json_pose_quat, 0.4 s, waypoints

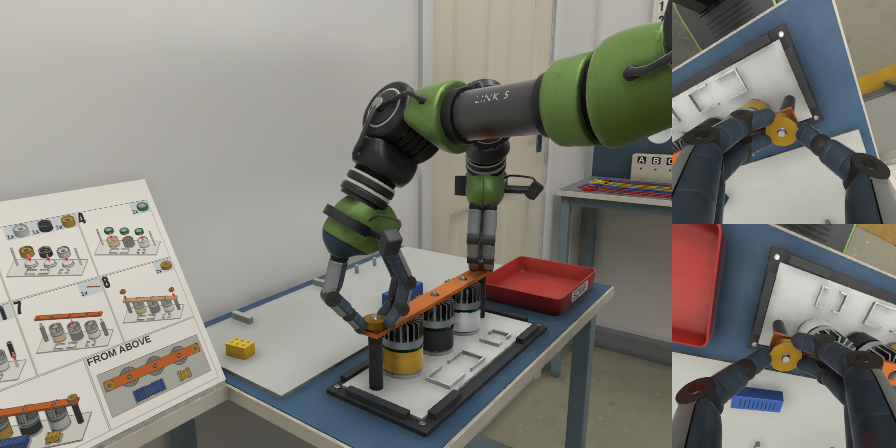R 384 -74 102, -4 10 -99, -38 92 11, 18, tips 0 -19 144, 12 15 146, -12 18 146. L 387 206 101, -7 -9 -99, 51 85 -11, 18, tips 0 18 144, 12 -17 146, -12 -17 146. Base. Camera 2 701 375, 64 -73 -24, -75 -66 -4
{"right": {"position": [0.384, -0.074, 0.102], "rotation": [0.008, 0.197, -0.979, -0.054], "gripper": 0.018, "thumb": [0.000, -0.019, 0.144], "index": [0.012, 0.015, 0.146], "middle": [-0.012, 0.018, 0.146]}, "left": {"position": [0.387, 0.206, 0.101], "rotation": [0.020, -0.265, -0.963, 0.053], "gripper": 0.018, "thumb": [0.000, 0.018, 0.144], "index": [0.012, -0.017, 0.146], "middle": [-0.012, -0.017, 0.146]}, "base": [0.000, 0.000, 0.000]}

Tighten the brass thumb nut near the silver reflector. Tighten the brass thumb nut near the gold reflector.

{"right": {"position": [0.384, -0.074, 0.104], "rotation": [-0.014, -0.244, -0.968, -0.049], "gripper": 0.004, "thumb": [0.000, 0.009, 0.130], "index": [0.012, -0.009, 0.134], "middle": [-0.012, -0.006, 0.135]}, "left": {"position": [0.388, 0.204, 0.103], "rotation": [0.033, -0.648, -0.760, 0.042], "gripper": 0.003, "thumb": [0.000, -0.011, 0.128], "index": [0.012, 0.006, 0.136], "middle": [-0.012, 0.007, 0.135]}, "base": [0.001, 0.000, 0.000]}
